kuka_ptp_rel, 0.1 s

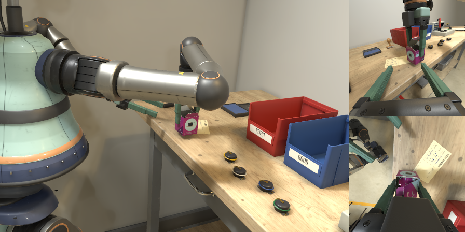R joints 68 94 -58 123 96 -98 -16, 307 -403 60, 1 -1 -100, 72 -69 1, 54. L joints 102 -10 -121 99 149 28 138, 329 -288 65, 14 -96 -26, -99 -15 0, 80. Torso joints 307. Camera -696 -694 480, 88 29 -37, 34 -94 6

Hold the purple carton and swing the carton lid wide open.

R: PTP_REL {A1 -0.06, A2 -1.17, A3 0.32, A4 0.00, A5 -0.22, A6 -0.51, A7 5.05}
R: GRIP(51.4)
